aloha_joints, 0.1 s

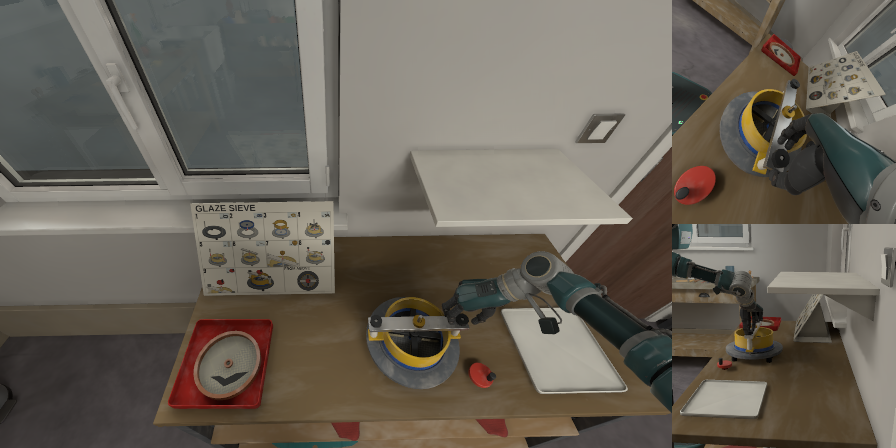R joints 23 61 -39 78 104 -66 -87, 456 -338 147, 1 0 -100, 18 98 0, 39, tips 15 19 124, 24 74 125, 7 74 125, -10 40 67, -22 39 60. Torso joints 856. Base. Camera 134 -10 820, 70 -3 -71, -4 -100 0
[0.409, 1.068, -0.676, 1.362, 1.819, -1.159, -1.510, 0.41, 0.015, 0.019, 0.124, 0.024, 0.074, 0.125, 0.007, 0.074, 0.125, -0.010, 0.040, 0.067, -0.022, 0.039, 0.060, 0.856, 0.000, 0.000, 0.000]

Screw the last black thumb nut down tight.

[0.412, 1.064, -0.677, 1.357, 1.817, -1.160, -1.510, 0.36, 0.015, 0.023, 0.124, 0.024, 0.070, 0.125, 0.007, 0.070, 0.125, -0.010, 0.040, 0.067, -0.021, 0.039, 0.060, 0.856, 0.000, 0.000, 0.000]
